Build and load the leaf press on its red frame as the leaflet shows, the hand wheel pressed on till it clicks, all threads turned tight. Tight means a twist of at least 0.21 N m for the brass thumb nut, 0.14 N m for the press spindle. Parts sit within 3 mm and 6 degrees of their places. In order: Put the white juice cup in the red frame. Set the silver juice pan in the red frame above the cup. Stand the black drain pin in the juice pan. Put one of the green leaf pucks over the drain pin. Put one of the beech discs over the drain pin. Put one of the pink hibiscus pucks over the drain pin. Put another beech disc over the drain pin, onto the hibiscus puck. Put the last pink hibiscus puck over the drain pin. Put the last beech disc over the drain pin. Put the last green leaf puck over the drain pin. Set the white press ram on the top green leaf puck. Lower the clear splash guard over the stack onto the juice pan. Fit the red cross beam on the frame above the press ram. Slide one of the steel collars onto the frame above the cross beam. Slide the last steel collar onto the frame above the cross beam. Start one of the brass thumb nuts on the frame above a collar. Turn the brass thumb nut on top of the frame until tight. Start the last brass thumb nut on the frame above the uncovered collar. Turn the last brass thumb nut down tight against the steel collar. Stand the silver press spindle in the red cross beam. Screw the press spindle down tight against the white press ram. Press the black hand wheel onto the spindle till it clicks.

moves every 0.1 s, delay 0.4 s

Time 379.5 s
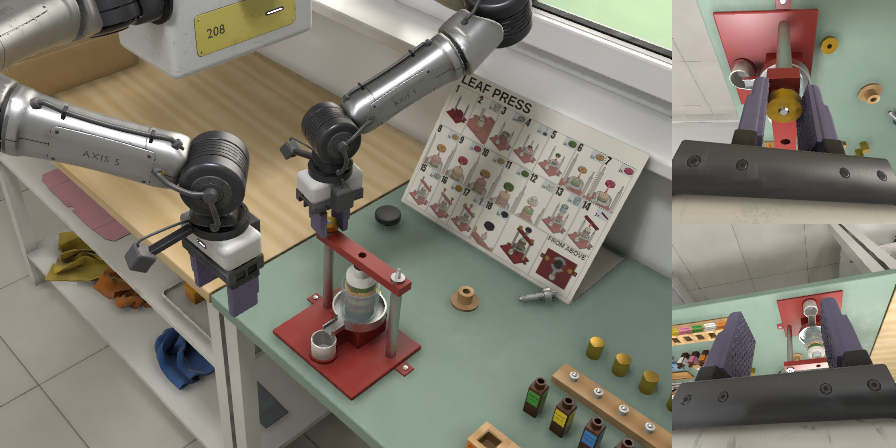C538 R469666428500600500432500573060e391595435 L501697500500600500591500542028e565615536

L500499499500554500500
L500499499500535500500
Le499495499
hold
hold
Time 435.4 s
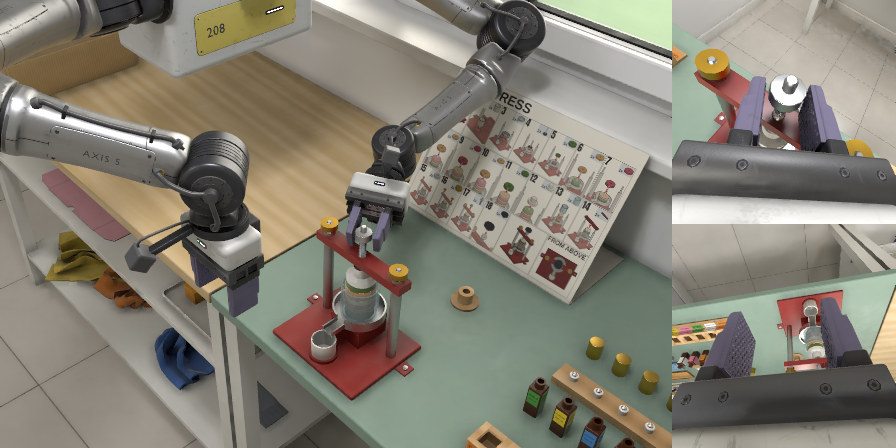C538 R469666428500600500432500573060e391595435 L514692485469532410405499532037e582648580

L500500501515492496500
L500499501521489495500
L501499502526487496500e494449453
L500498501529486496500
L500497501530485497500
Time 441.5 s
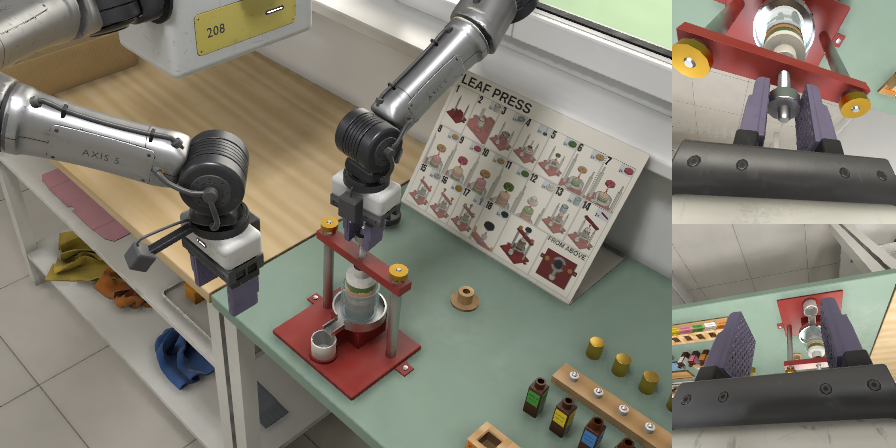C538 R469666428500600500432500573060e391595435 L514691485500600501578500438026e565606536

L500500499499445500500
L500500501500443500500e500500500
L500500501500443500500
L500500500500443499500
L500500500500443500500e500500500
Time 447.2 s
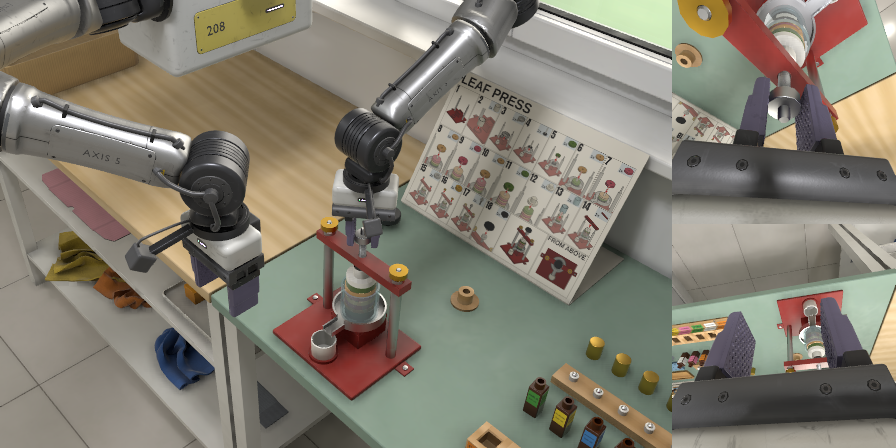C538 R469666428500600500432500573060e391594435 L514691486500600500402500517026e566608537

Re500501500 L500500499500530500500e499498499
L500500499500522500500
L500500499500520500500
L500500499500520500500
L500500499500522500500
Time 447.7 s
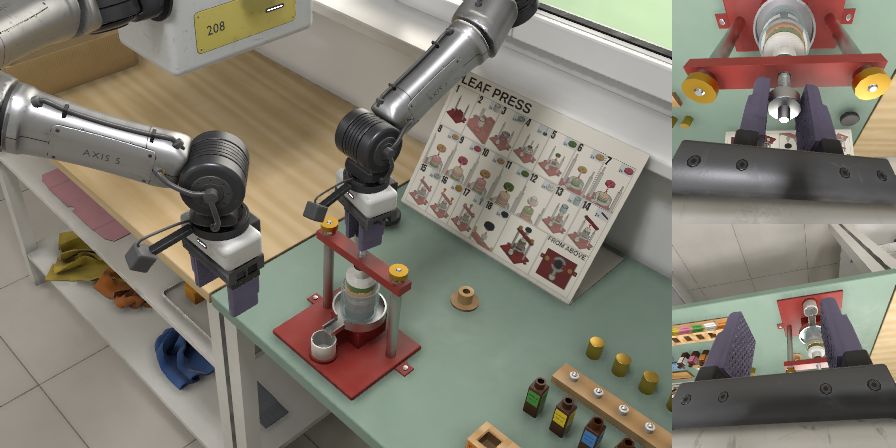C538 R469666428500600500432500573060e391594435 L514691486500600500455500589026e566608537

L500500499500536500500
Re500501500 L500500499500548500500e499498499
L500500499500542500500
L500500499500529500500
L500500499500522500500
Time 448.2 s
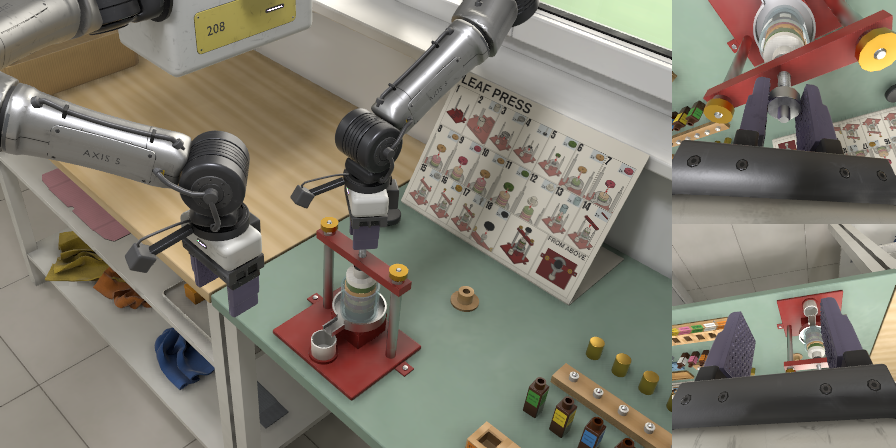C538 R469666428500600500432500573060e391594435 L514691485500600500493500600026e566607537

L500500499500520500500
L500500499500520500500
L500500499500522500500e499499499
L500500500500536500500
Re500499501 L500500500500551500500e498498498
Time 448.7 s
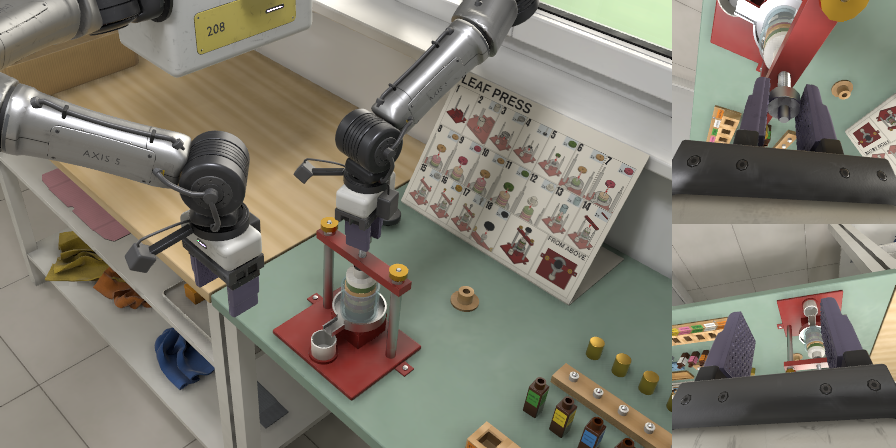C538 R469666428500600500432500573060e391595435 L514691485500600500555500584026e565607537

L500500500500558499500
L500500500500557499500
L500500499500544500500e499498499
Re500504499 L500500500500530500500
L500500500500522499500
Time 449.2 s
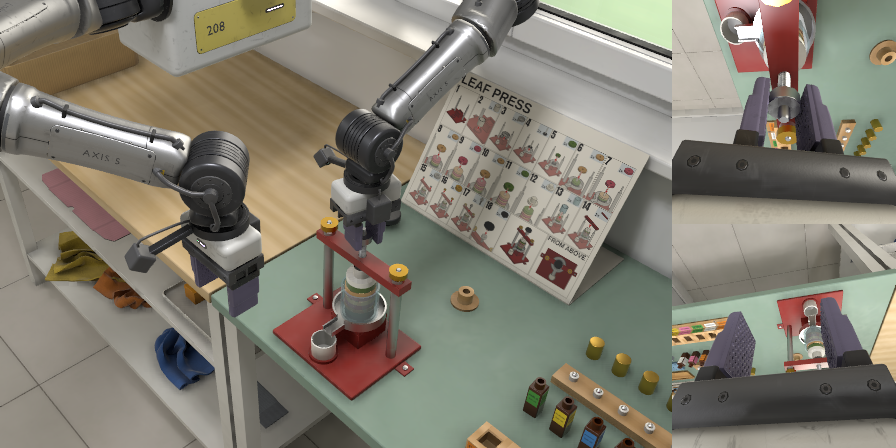C538 R469666428500600500432500573060e391594435 L514691485500600500592500538026e565607537

L500500500500520500500
L500500499500520500500
L500500500500518499500
L500500500500511500500
L500500499500504500500
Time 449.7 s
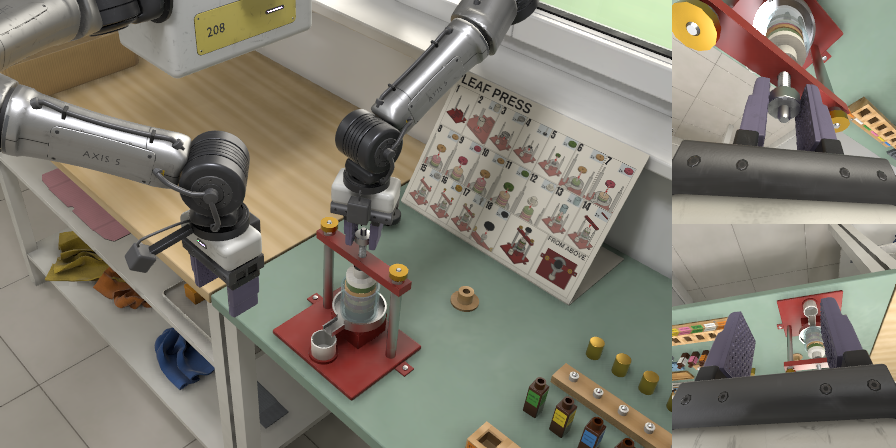C538 R469666428500600500432500573060e391595435 L514691485500600500594500467026e565606537

hold
hold
L500500500500499500510
L500500500500495500509
L500500500500475500500
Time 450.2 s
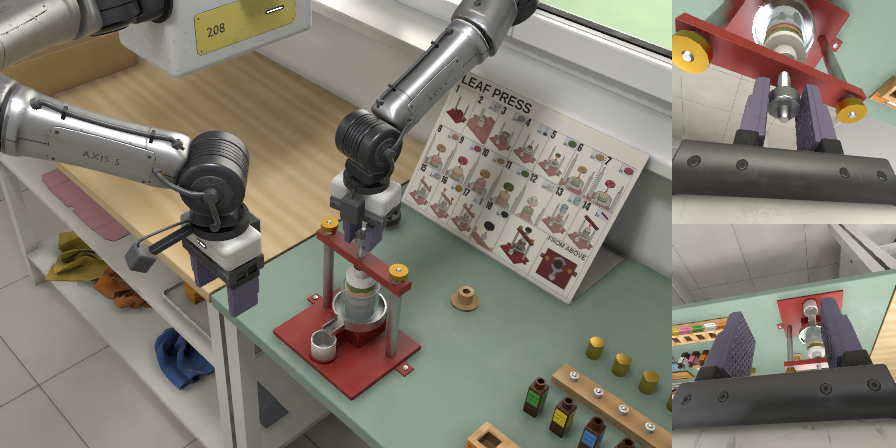C538 R469666428500600500432500573060e391595435 L514691485500600500583500445026e565607537

L500500499500453500500e499500499
L500500500500442500500
L500500500500440499500e499499499
L500500500500439500500
L500500500500439500500e500500500
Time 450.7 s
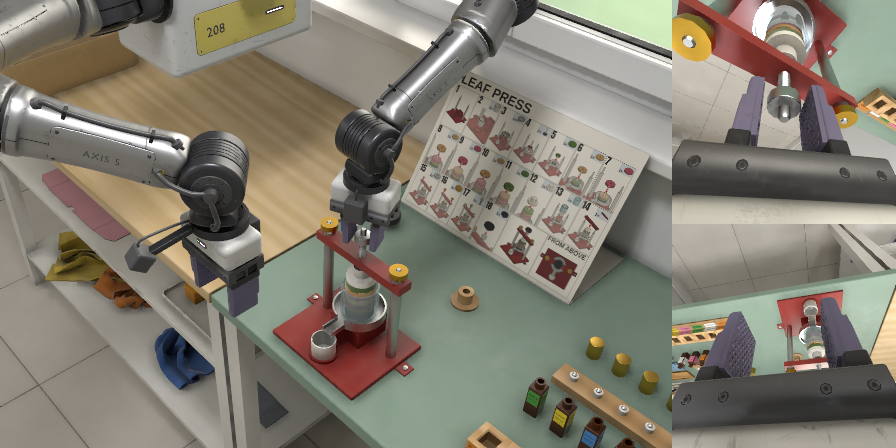C538 R469666428500600500432500573060e391595435 L514692485500600500594500467036e565607537

L501500500500439500500
L500500500500440500500e499500499
L500500500500440500500
L500500500500440500500e500500500
L500500500500439500500
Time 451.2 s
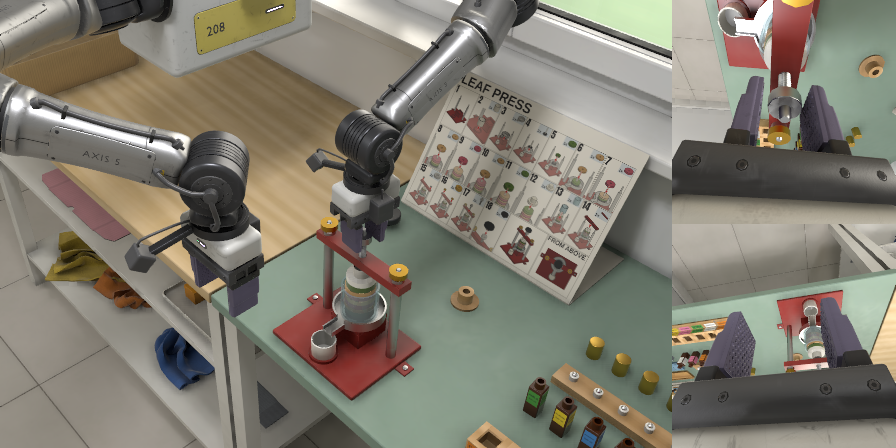C538 R469666428500600500432500573060e391595435 L514692485500600500572500569035e565607537

Re500501500 L500500500500440500500e499499500
L500500500500440500500
L500500500500440500500
L500500500500440500500e500502500
L500501500500440500500
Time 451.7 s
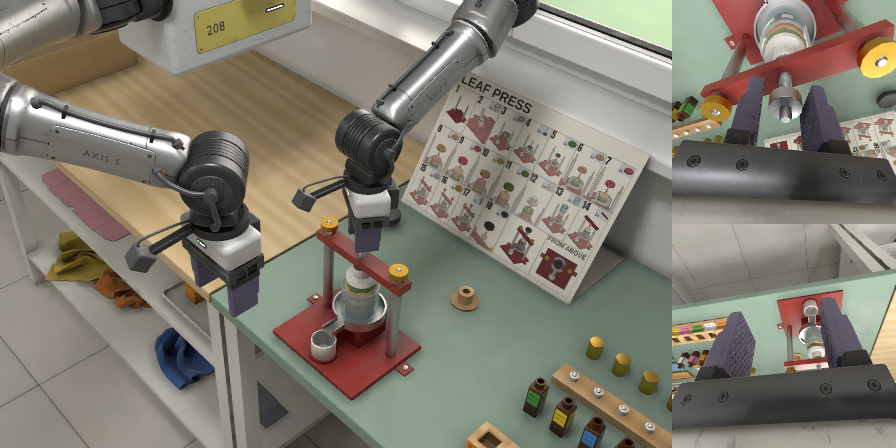C538 R469666428500600500432500573060e391595435 L514691485500600500470500595035e565608537

Re500501500 L500500500500440500500e500499500
L500500501500439500500
L500499500500439500500e501501500
L500500500500440500500
L500500500500440500500e501501500
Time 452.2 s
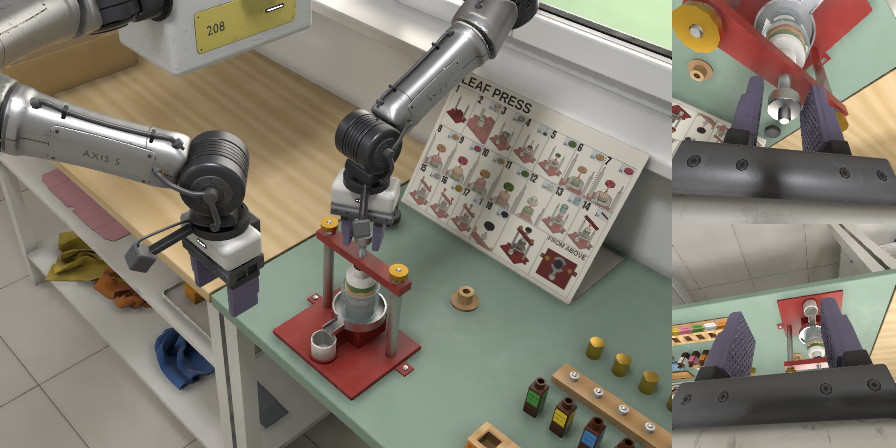C538 R469666428500600500432500573060e391595435 L514692485500600500401500517035e566608537

L500500500500440500500
L500500500500440500500e500500499
L500500500500440500500
L500500500499439500500
L500500500499443500500e500500499
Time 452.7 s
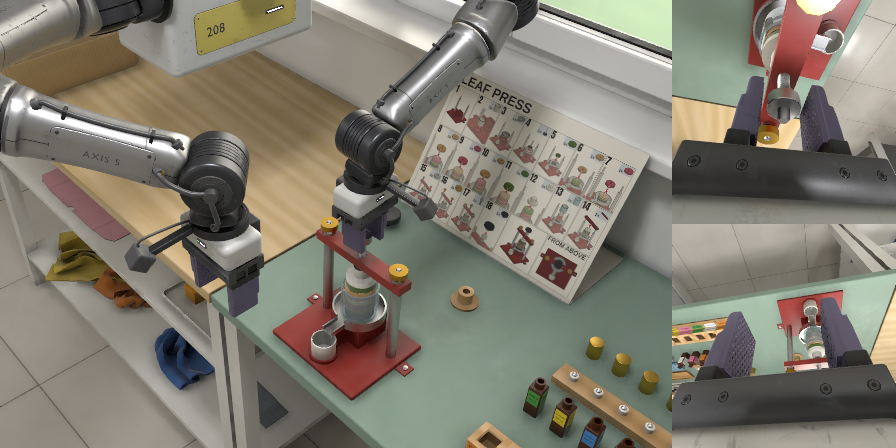C538 R469666428500600500432500573060e391595435 L514691485500600500441500419035e566609537

L500500500500464500500
hold
L499500500500498500500
hold
hold
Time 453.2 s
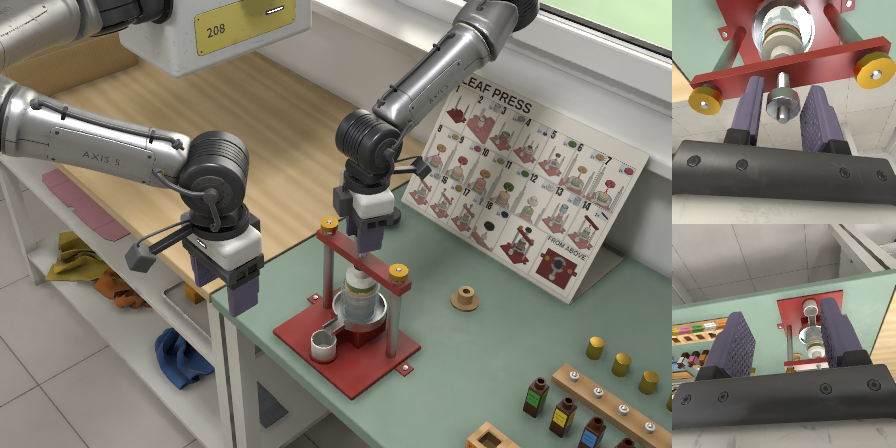C538 R469666428500600500432500573060e391596435 L514692485500600500540500408035e566610538

L500500500500501500465
L500500500500505500500
L500500500500524500500
L500500500500545500500
L501500500500555500500e500498499
L501500499500557500500
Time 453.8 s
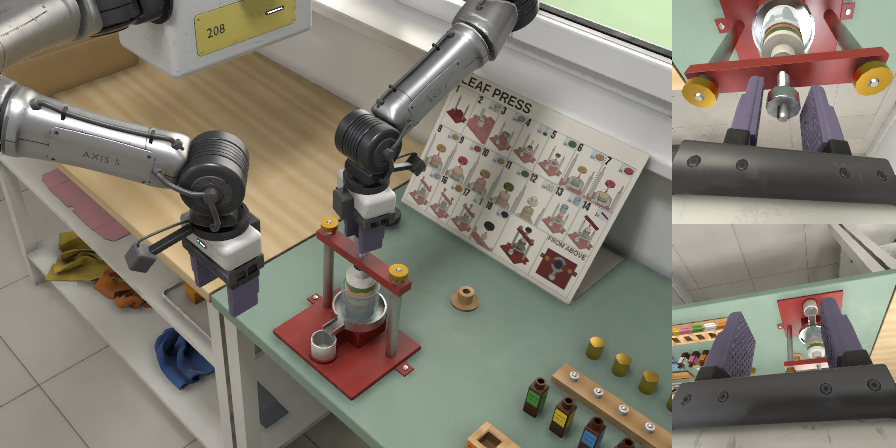C538 R469666428500600500432500573060e391596435 L514691485500600500544500410035e566609538

L501500499500557500500
L501500499500556500500e500499499
L501500499500556500500
L501500499500554500500e499498498
L501500499500542500500
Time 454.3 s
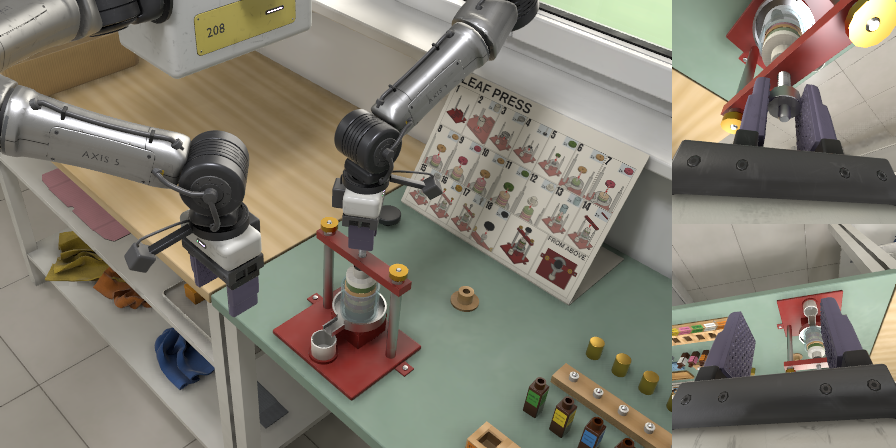C538 R469666428500600500432500573060e391595435 L514692486500600500471500404026e566609538

L501500498500528500500
L500500498500520500500
L500500498500519500500
L500500498500519500500e499498498
L500500498500521500500
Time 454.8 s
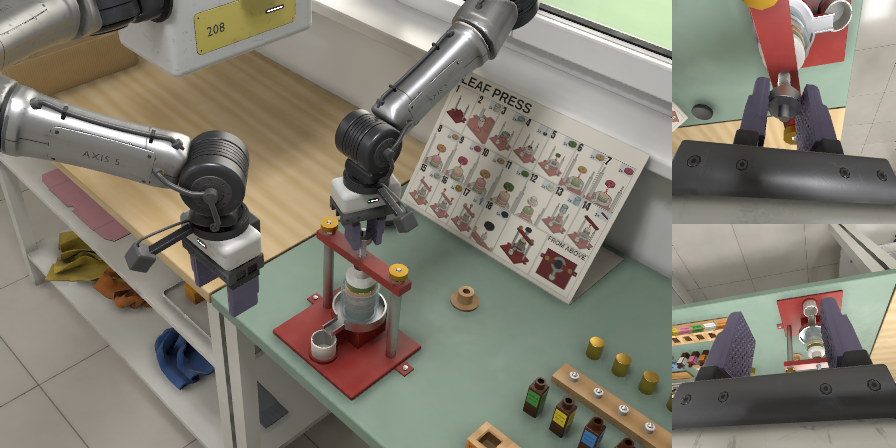C538 R469666428500600500432500573060e391595435 L514692486500600500405500468026e566609537

L500500498500533500500
L500500498499545500500e499499500
L500500498499540500500
L500500498500527500500
L500500498500520500500
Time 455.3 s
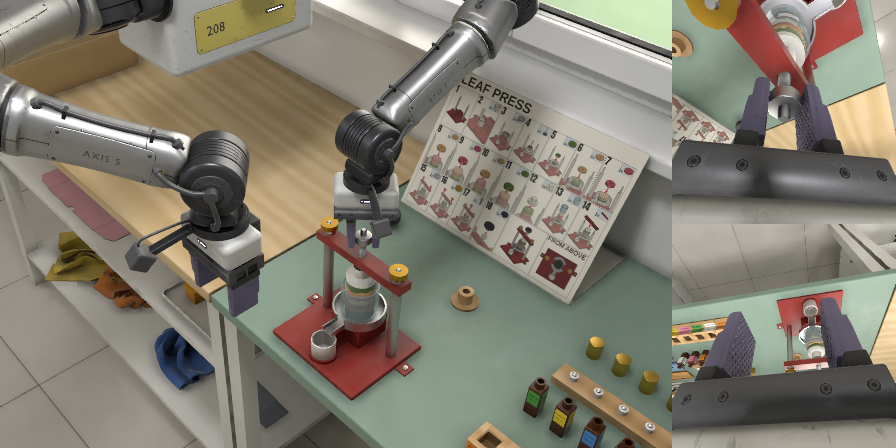C538 R469666428500600500432500573060e391595435 L514692486500600501400500505026e566608537

L500500498499519500500e499498499
L500500498499519500500
L499500498500519500500
L499500499500518500500
L499500499499518500500
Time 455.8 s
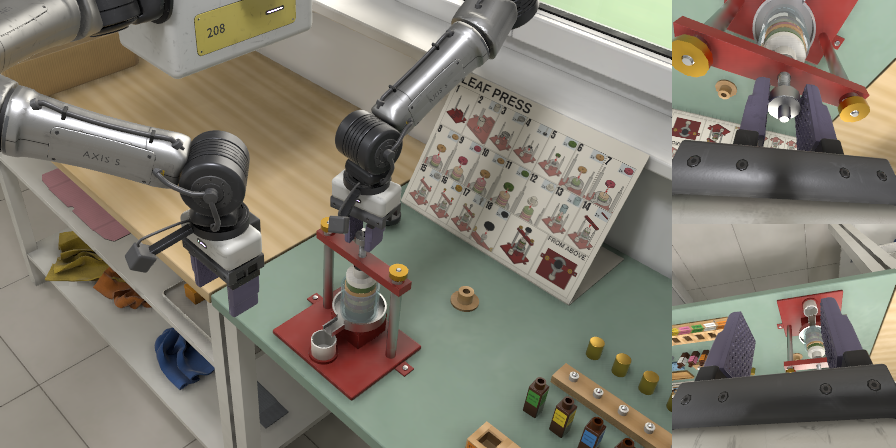C538 R469666428500600500432500573060e391596435 L514692486500600501421500561026e566608537

L499500499500518500500
L499500499500519500500e499499499
L499500499499519500500
L499500499500521501500
L499500499500534501500e499499499
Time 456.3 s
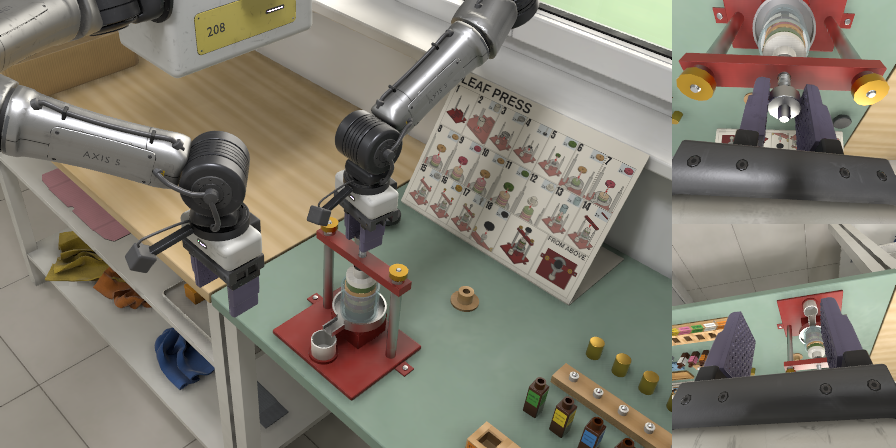C538 R469666428500600500432500573060e391595435 L514692486500600500446500584026e566608537

L499500499500545501500
L499500499500540500500
L499500499500527500500
L499500499500520500500
Re500500501 L499500500500519501500e499498499
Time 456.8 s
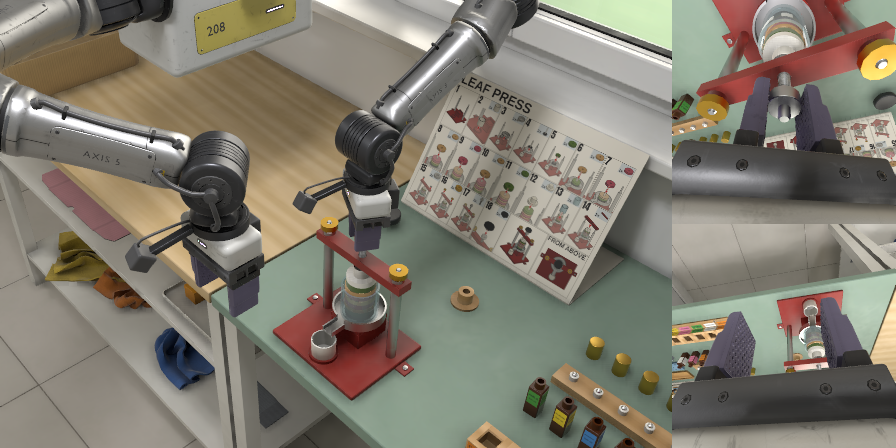C538 R469666428500600500432500573060e391595435 L514692486500600500487500599026e565608537

L499500500500519501500
L499500500500521500500
L499500500500534500500
L499500500500548500500e499498499
L499500500500555500500
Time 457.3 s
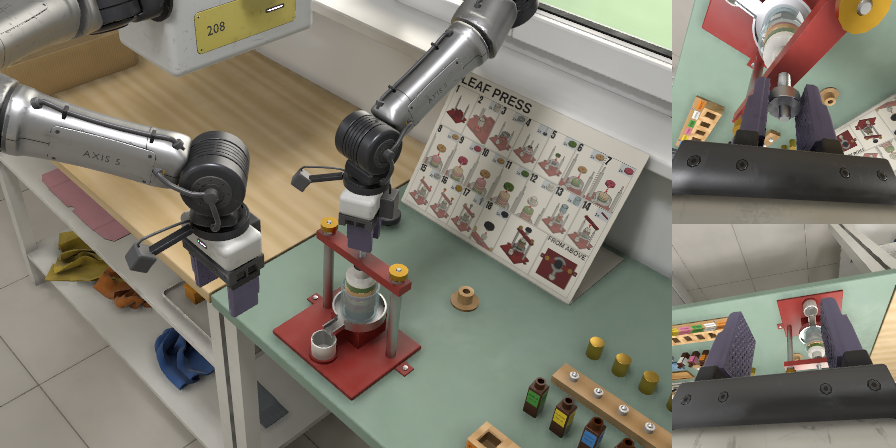C538 R469666428500600500432500573060e391595435 L514692485500600500539500592026e565607537

L500500500500554500500
L500500500500541500500
L500500500500528500500e499499499
L500500500500520500500
L500500500500519500500
